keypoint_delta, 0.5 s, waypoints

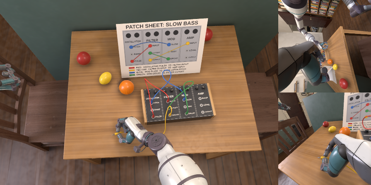R -101 1111 209, -67 73 -14, -20 0 98, 0, tips 25 44 133, 28 68 136, 9 56 78. L -516 907 419, 60 64 48, -63 0 78, 12, tips 24 -35 133, 26 -81 135, 9 -55 93. Base. Camera 1154, 0 94 35, 100 0 0

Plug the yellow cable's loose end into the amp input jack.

R511394501521519510517514509t502514493i503486492m500500500 L500498500500500499500500499t500500500i500500500m500500500
